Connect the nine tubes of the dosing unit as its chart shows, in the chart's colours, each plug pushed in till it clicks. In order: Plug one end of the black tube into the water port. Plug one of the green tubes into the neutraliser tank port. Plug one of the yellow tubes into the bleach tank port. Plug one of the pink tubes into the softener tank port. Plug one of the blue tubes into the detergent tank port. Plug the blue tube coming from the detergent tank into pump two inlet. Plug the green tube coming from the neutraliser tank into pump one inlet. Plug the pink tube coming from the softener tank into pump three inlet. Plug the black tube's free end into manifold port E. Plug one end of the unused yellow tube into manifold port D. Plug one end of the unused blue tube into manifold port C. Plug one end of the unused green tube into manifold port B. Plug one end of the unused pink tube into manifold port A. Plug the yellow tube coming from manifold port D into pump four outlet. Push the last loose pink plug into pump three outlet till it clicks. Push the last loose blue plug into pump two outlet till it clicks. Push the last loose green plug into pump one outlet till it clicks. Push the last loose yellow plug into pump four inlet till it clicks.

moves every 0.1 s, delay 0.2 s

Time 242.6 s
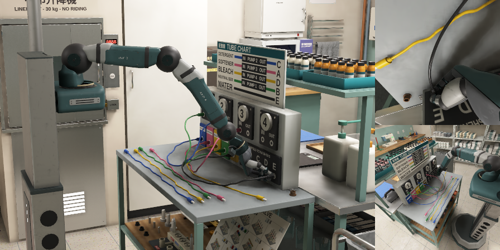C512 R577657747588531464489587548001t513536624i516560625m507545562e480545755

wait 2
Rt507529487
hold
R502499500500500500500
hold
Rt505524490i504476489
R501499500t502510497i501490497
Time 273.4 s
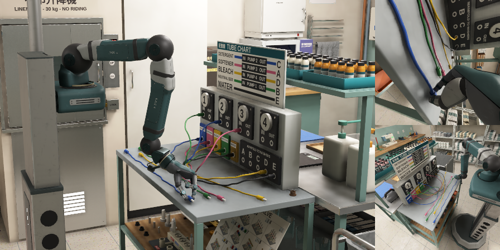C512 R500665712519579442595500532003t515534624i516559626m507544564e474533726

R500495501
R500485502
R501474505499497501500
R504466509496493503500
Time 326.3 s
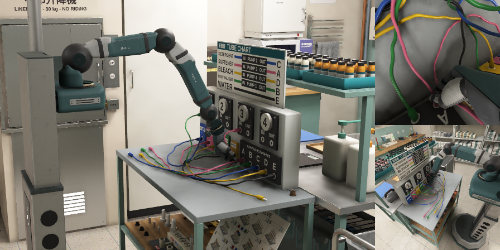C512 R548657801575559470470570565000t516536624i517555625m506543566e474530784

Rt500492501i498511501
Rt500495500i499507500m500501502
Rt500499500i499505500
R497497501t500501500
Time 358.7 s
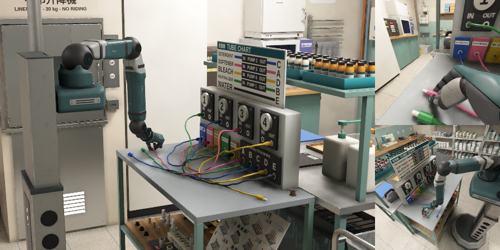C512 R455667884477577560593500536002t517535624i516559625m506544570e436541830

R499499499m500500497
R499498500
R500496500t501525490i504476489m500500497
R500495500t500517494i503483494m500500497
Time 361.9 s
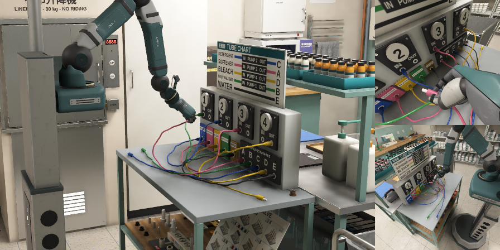C512 R504617816514567573570545445002t517535624i517559626m506545563e451486782

R540500457503518505500
R539504465502514503500
R539506470502511502500
R539509474501509501500
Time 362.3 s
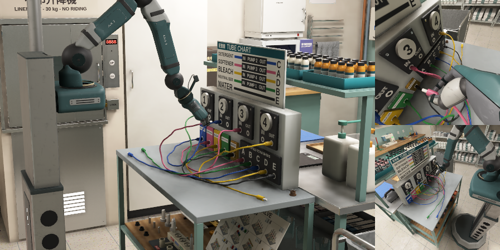C512 R520616799528565570549553431002t517535624i517559626m506545563e456487773

R538511477501508501500
R537512480501507501500
R535511484501506500500
R530510490
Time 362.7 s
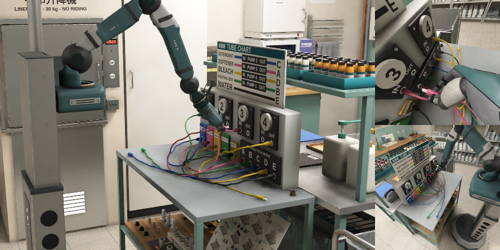C512 R537621790535565568540555427002t517535624i517559626m506545563e463495768

R525508497500502500500
R520507501t502523491i504475489
R516505503501501500500t502521492i503477490
R509503502t501517494i503481493
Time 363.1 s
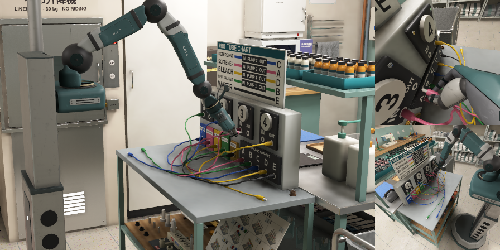C512 R548624789537564567537556426002t517535624i516559625m506545563e468502768

Rt500512496i502487495m500500499
hold
hold
R502500501498497499500
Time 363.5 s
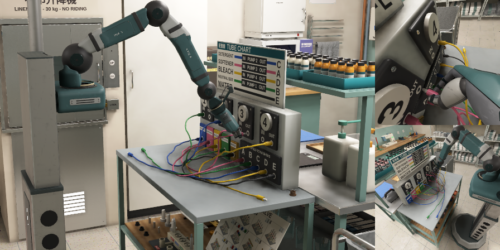C512 R550625790538564567536556426003t517535624i516560625m506545562e469503768

R503500502497495499500
R504500503497495499500
R504500503497495499500
R503500502
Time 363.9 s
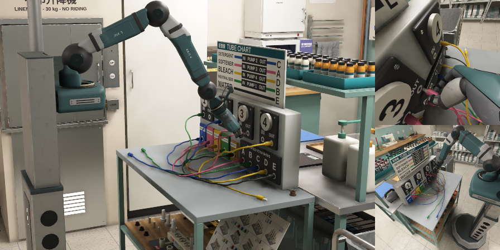C512 R551625790535566567541553426003t517535624i516560625m506545562e469504768

R503499502499498500500
R503499502
R503500502
R504500501
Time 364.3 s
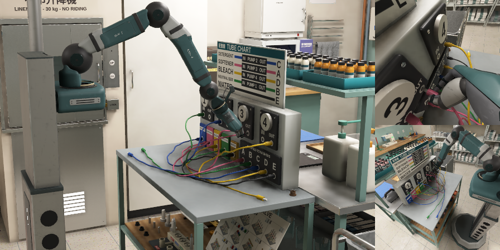C512 R552625791533567567544552427003t517535624i516560625m506545562e470505768

R504500501
hold
R501500501t501513496i503485495m500500501
Rt501516494i503482493
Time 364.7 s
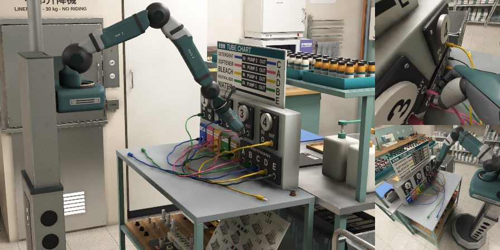C512 R554625791533567567544552427003t517535624i516560625m506545562e470505768

Rt502519493i504479492
Rt502524491i505474489
R502500501t502528488i505471486
R503499502t503529487i505470485
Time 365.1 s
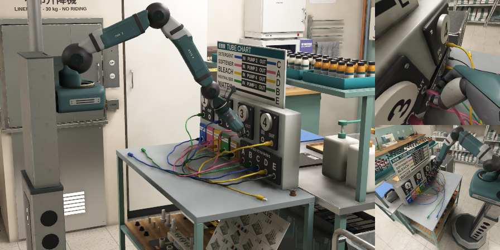C512 R554625791533567567544552427002t517535624i517559626m506545563e470505768

hold
R502500502
hold
R503500503
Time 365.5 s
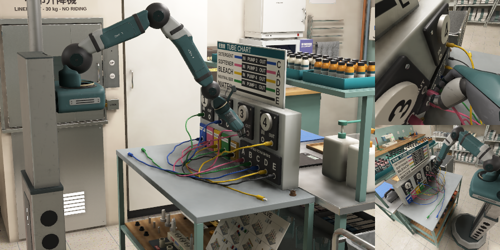C512 R554625792533567567544552427002t517535624i516559625m506545563e470506769

R504499503
R505499504
R507500504500499499500
R508500505
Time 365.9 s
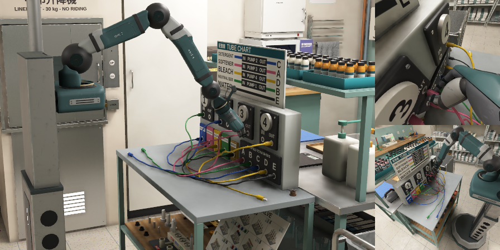C512 R554625792533567567544552427002t516535624i516559625m506545563e470506769

hold
hold
R502500501t502522491i504477490
R500500500500500500500t500508498i501492498
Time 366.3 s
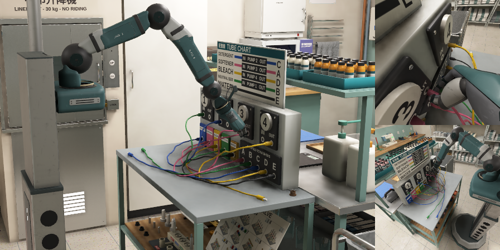C512 R555625792533567567544552427002t517535624i516559625m506545563e470507769

R499500500500500501500t500499500i499501500
R497500500501501502500t499497500i498503500
R493501498501503503500t499495499i499504499
R490501497502505504500
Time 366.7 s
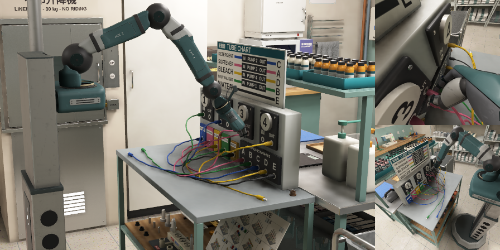C512 R555625792532567567543552426005t517533624i516562626m506545563e470506769

R491500497502505504500
R493500497501504504500t500499500m500498503
Rt499499501m500499504
Rm500499507
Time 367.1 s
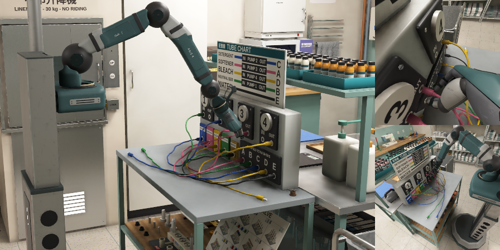C512 R551625791533567566535557425010t516529623i515564625m506544563e469504768

R500500500500500500500m500501505
Rm500500503
Rt499505500i500496500m500500505
hold
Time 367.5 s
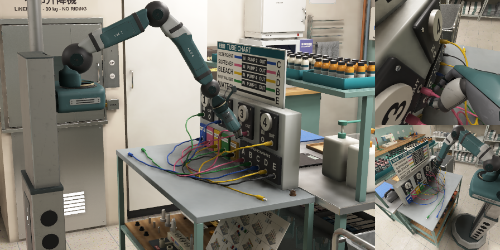C512 R551625790533567566534557425011t515528624i515565625m507544570e469504768

Rt500505500i500496500
Rt500505500i500496500
R501500501t500504500i500496500
Rt500505500i500496500
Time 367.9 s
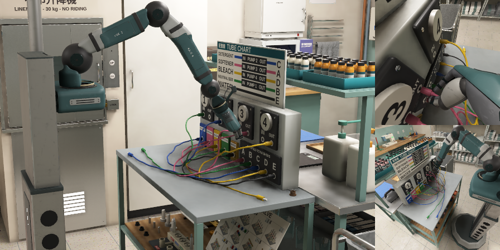C512 R551625790533567566534557425003t515534624i516560625m507543574e469504768

R500500500t500505500i500496500
Rt501506498i501494498
Rt503520492i504480492m500500498
Rt504533484i506468484m500500497
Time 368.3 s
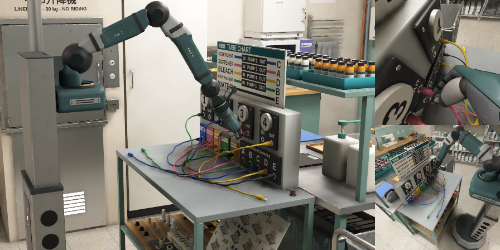C512 R551625791533567566534557425000t515537625i516557626m507543574e469504768

Rt504536481i506465480m500500497
Rm500500497
Rm500500497
Rm500500497
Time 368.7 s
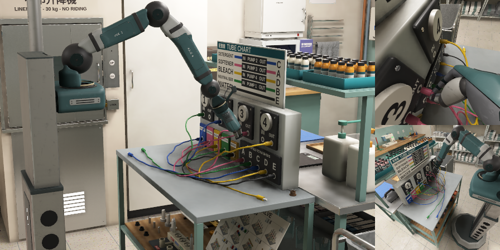C512 R551625790533567566534557425000t515539624i517556625m507544571e469504768

Rm500500497
hold
Rm500500497
hold
Rm500500497
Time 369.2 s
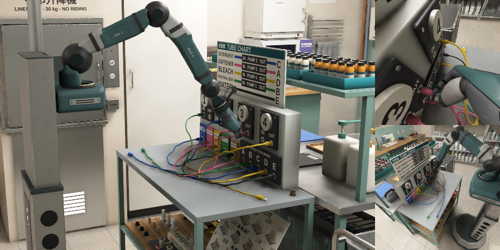C512 R551625790533567566534557425000t515539624i516556625m507544566e469504768

hold
hold
R501499501m500501499
R503499502
R505498504
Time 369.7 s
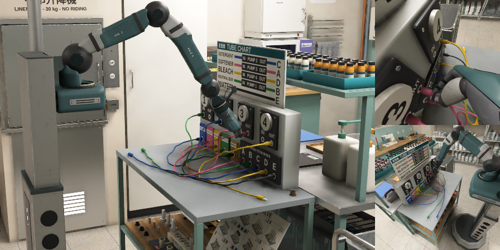C512 R551625790533567566534557425000t515539624i516556625m507544564e469504768

R507497506500499500500
R510497507
R512497508
R513497510
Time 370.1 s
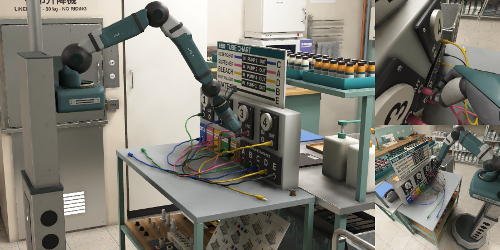C512 R551625791531568566534557425000t514539624i516556625m507545563e469505769

R515497511500499498500
R515497511
R515496513
R513497513500499498500
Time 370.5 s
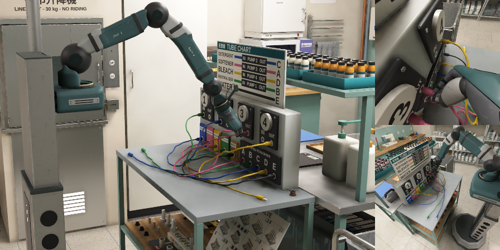C512 R552625791530568566534557425000t513540624i516557626m507545563e470505769

R512496513
hold
R512497513
hold
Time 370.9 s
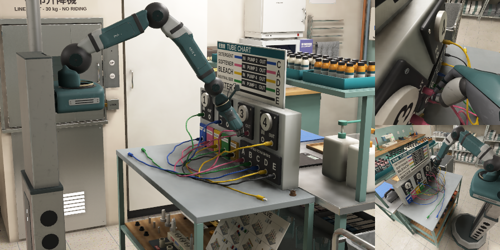C512 R553624792530568566534558425000t512541623i516558626m507545563e470506769

hold
R505500506
R499502499500501497500
R498503499
R498502501
